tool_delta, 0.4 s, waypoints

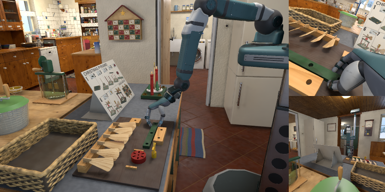R 37 451 851, -11 92 -38, -97 -1 26, 23, tips 15 26 124, 21 64 125, 4 65 125. Base. Camera 479, -1 34 94, 100 3 0

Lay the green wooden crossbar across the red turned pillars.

R481501489503493498485t501512497i500492498m500496499
